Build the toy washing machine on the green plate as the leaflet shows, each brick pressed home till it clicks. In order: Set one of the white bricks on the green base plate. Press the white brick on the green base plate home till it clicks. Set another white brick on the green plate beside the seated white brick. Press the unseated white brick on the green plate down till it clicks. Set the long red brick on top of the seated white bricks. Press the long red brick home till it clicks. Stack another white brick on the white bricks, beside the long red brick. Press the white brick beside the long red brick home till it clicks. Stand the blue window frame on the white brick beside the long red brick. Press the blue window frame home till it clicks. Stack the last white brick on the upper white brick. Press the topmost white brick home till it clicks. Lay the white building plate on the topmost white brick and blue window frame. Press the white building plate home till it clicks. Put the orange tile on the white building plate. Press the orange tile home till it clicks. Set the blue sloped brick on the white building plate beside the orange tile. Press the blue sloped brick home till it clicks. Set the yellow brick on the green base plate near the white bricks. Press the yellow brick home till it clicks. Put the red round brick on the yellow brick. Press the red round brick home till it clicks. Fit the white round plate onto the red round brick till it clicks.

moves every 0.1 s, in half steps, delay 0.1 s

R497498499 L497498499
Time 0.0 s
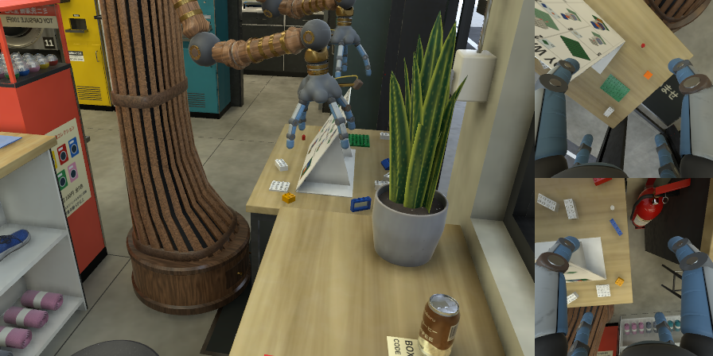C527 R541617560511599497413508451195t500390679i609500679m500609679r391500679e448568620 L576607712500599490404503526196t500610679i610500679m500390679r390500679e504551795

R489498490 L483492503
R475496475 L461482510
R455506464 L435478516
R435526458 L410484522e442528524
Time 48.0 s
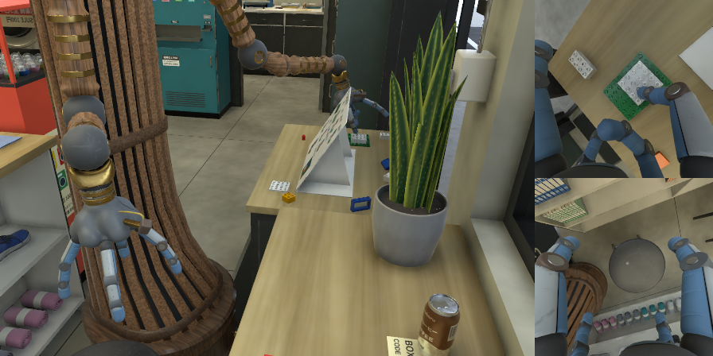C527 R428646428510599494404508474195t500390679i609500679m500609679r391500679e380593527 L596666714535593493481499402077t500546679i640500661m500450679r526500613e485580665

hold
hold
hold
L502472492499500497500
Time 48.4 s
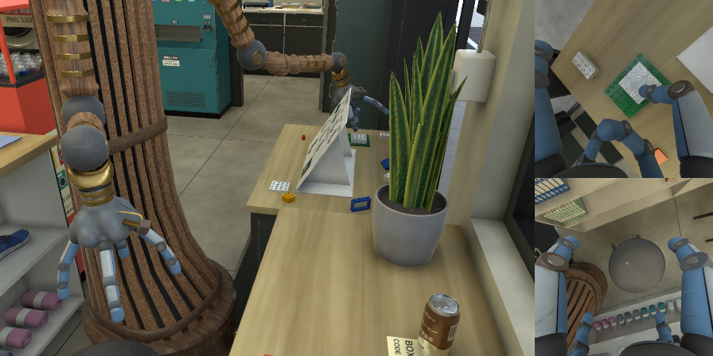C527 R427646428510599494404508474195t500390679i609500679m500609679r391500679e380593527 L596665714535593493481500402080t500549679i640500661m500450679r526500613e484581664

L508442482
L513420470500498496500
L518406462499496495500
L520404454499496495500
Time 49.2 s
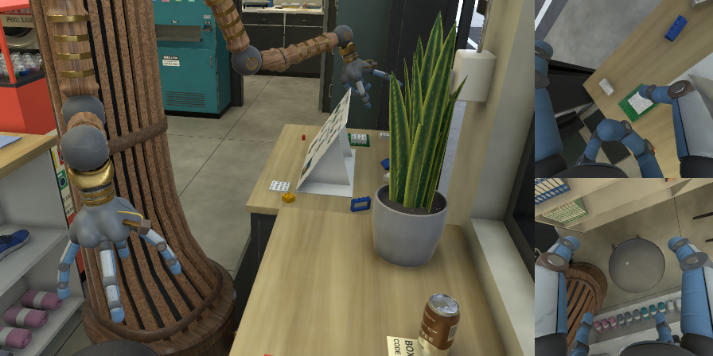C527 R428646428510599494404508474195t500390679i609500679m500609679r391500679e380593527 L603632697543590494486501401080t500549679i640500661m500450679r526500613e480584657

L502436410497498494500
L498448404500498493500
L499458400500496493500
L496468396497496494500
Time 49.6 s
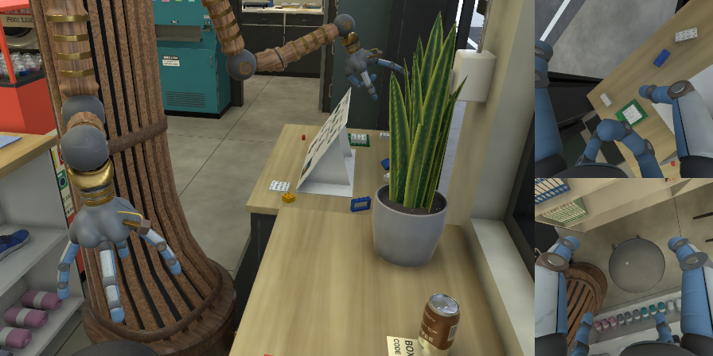C527 R427647428510599494404508474195t500390679i609500679m500609679r391500679e380593527 L603619677548588495489501401080t500549679i640500661m500450679r526500613e475587650

L496476396497498494500
L497484394500498493500
L496490393500496493500
L496494393500496493500
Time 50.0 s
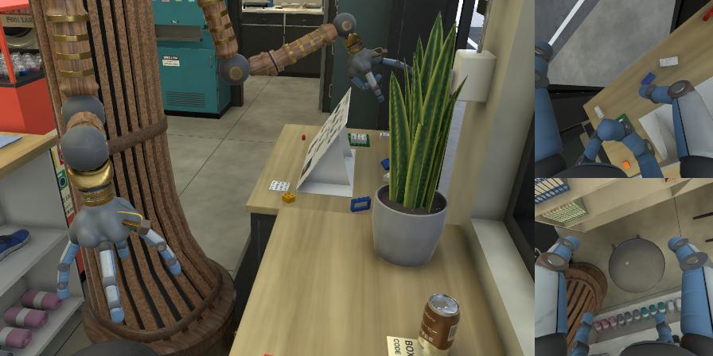C527 R427647428510599494404508474195t500390679i609500679m500609679r391500679e380593527 L603614653552585496492500400080t500549679i640500661m500450679r526500613e470589643

L496498393500496493500
L497502394500496493500
L500506393500498493500
L501510396498498492500
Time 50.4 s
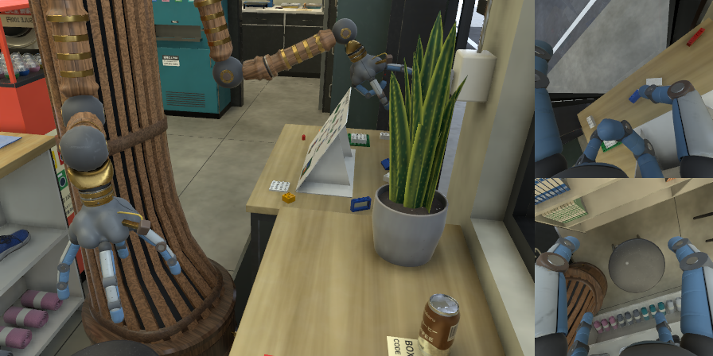C527 R427647428510599494404508474195t500390679i609500679m500609679r391500679e380593527 L603614629557582498495501400080t500549679i640500661m500450679r526500613e465591637

L499516395498496492500
L501520396500496493500
L502526399500498493500
L501534399500498493500
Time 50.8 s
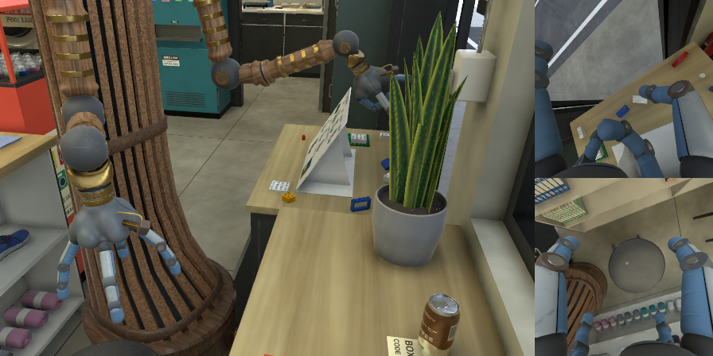C527 R427647428510599494404508474195t500390679i609500679m500609679r391500679e380593527 L604618605561579499498500400080t500549679i640500661m500450679r526500613e464591633

L504540403500496493500
L505548408500496493500
L505556412500498493500e523496493
L504564419498498492500
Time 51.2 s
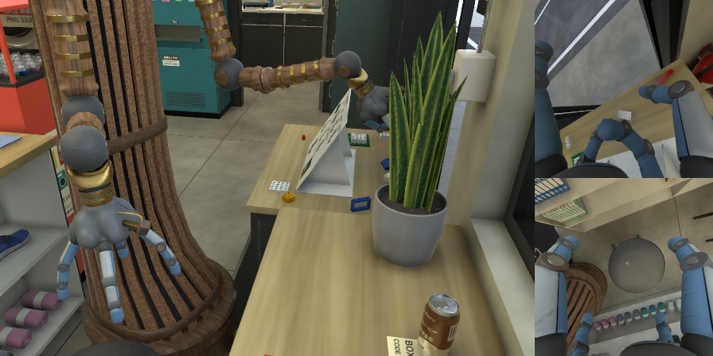C527 R427647428510599494404508474195t500390679i609500679m500609679r391500679e380593527 L605628583565576501501500400080t500549679i640500661m500450679r526500613e467590629

L507570425498496492500
L507578430500498493500
L506582439500498493500
L506584450500498493500
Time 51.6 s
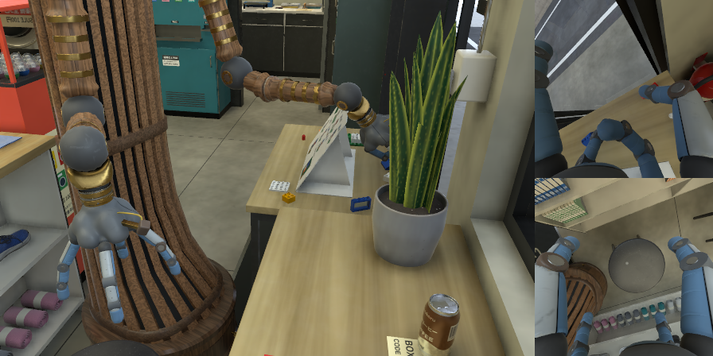C527 R427647428510599494404508474195t500390679i609500679m500609679r391500679e380593527 L607645566569572503504500400080t500549679i640500661m500450679r526500613e473589626

L505578459500498493500
L507564472
L506546485499500497500
L505524496
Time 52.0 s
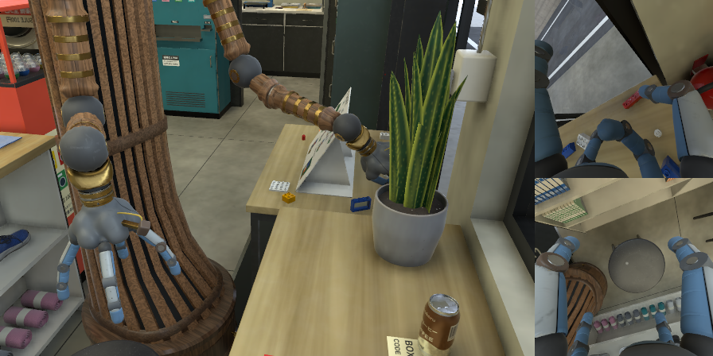C527 R427647428510599494404508474195t500390679i609500679m500609679r391500679e380593527 L609661558572569505506501400080t500549679i640500661m500450679r526500613e481586621

hold
L499496502499500502500
L498498503
hold
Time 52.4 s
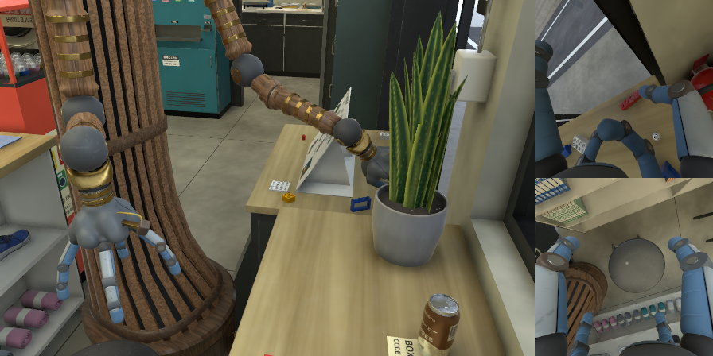C527 R427647428510599494404508474195t500390679i609500679m500609679r391500679e380593527 L609663557572569505506500400080t500549679i640500661m500450679r526500613e482585619

hold
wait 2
L501498503
hold
hold
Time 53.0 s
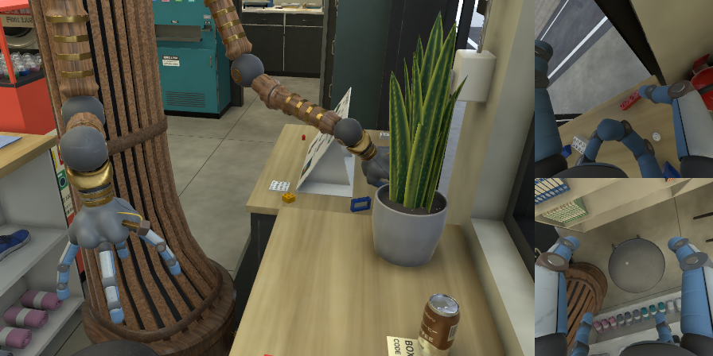C527 R427647428510599494404508474195t500390679i609500679m500609679r391500679e380593527 L610663557572569505506500400080t500549679i640500661m500450679r526500613e483585620

hold
L508520502
L518540501
L521544501
L518536501e542478483
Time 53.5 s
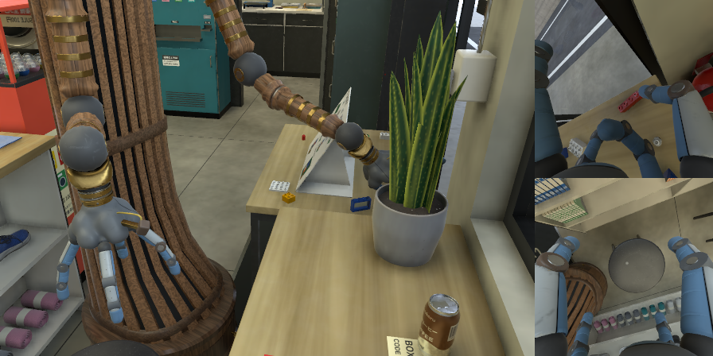C527 R427647428510599494404508474195t500390679i609500679m500609679r391500679e380593527 L612668557572569505506501400080t500549679i640500661m500450679r526500613e486583618

L513528501
L510520503
L506514501
L502510504
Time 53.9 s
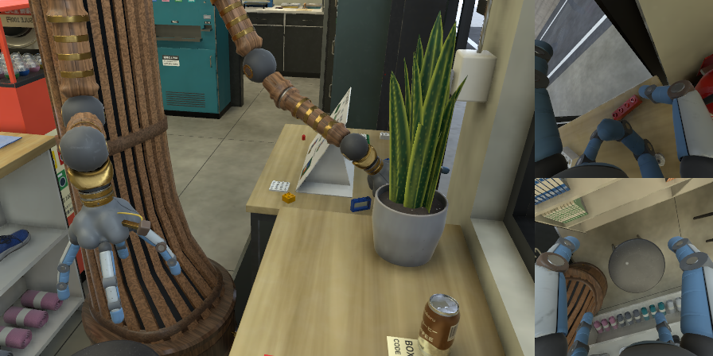C527 R427647428510599494404508474195t500390679i609500679m500609679r391500679e380593527 L616675557572569505506500400080t500549679i640500661m500450679r526500613e494579614

L502504501
L499500502
hold
hold
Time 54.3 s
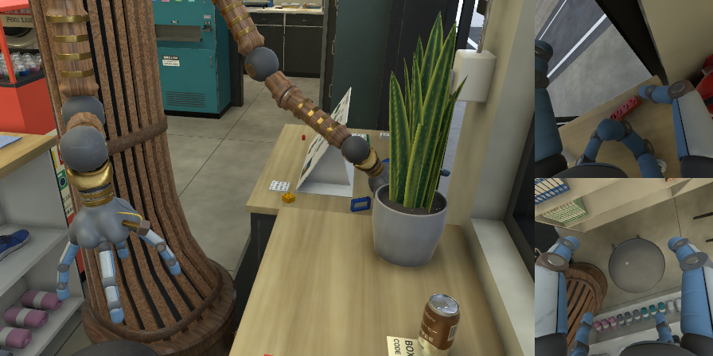C527 R427647428510599494404508474195t500390679i609500679m500609679r391500679e380593527 L616676557572569505506500400080t500549679i640500661m500450679r526500613e495578613

hold
hold
Lt500490501m500507501
hold
Lt500492500m500508500
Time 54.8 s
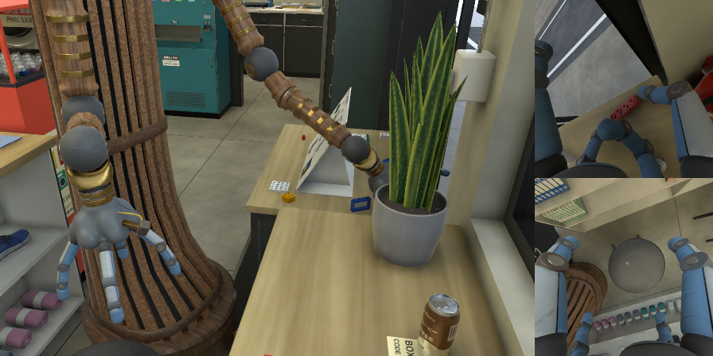C527 R427647428510599494404508474195t500390679i609500679m500609679r391500679e380593527 L616676558572569505506500400072t500545679i640500661m500453679r526500613e494578613

Lm500506499
hold
hold
Lm500504500
Lt500499499m500505499
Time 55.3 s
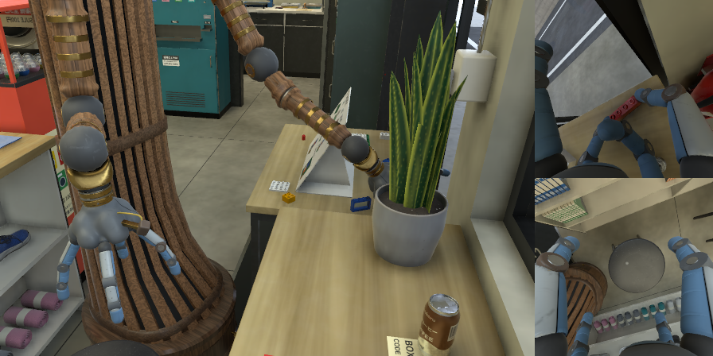C527 R427647428510599494404508474195t500390679i609500679m500609679r391500679e380593527 L616676558572569505506500400061t500540679i640500661m500460679r526500613e494578613

Lm500506499
Lt500498499
Lt500497499
Lt500495499m499504498
L499494502
L496478507
L494458515
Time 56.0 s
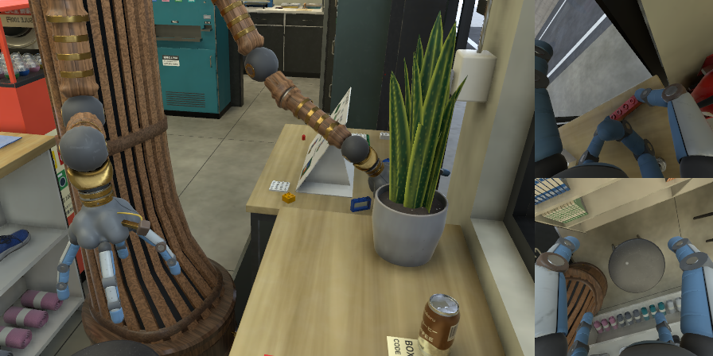C527 R427647428510599494404508474195t500390679i609500679m500609679r391500679e380593527 L616676557572569505506500400060t500540679i640500661m499461679r526500613e494578613

L489436526
L485420533500502500500
L484410539
L483406541500502500500
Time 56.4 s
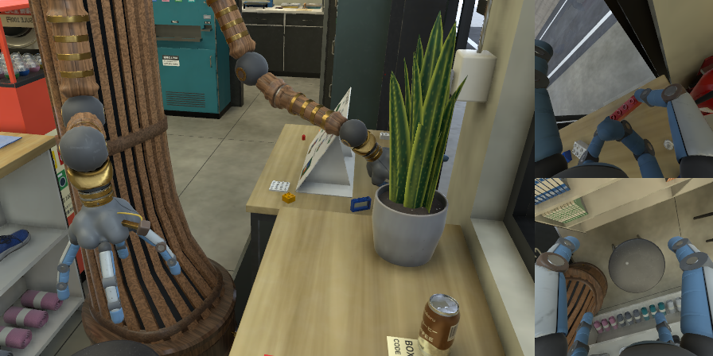C527 R427647428510599494404508474195t500390679i609500679m500609679r391500679e380593527 L614663562572570504505500400060t500540679i640500661m499460679r526500613e484584621

L482406543
L482406547501502498500
L480408551501502498500
L478410554501502498500
